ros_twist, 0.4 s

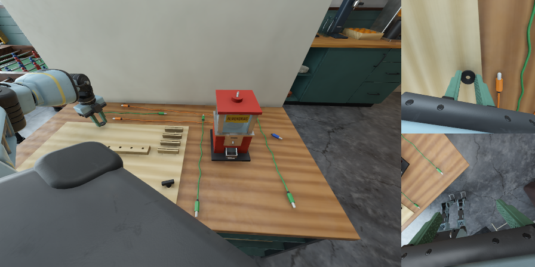R 378 -280 405, -1 1 -100, 0 -100 -1, 110. L 361 761 41, 0 0 -100, 99 15 0, 27. Base. Head 32 45. Camera 154 43 521, 60 37 -71, 53 -85 0

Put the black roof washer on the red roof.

right_twist: {linear: {x: 0.000, y: 0.000, z: 0.000}, angular: {x: 0.00, y: 0.00, z: 0.00}}
right_gripper: {position: 0.110}
left_twist: {linear: {x: 0.093, y: -0.216, z: 0.105}, angular: {x: -0.01, y: -0.01, z: 0.02}}
left_gripper: {position: 0.000}
cmd_vel: {linear: {x: 0.000, y: 0.000}, angular: {z: 0.000}}
head: {pan: 0.00, tilt: 0.00}
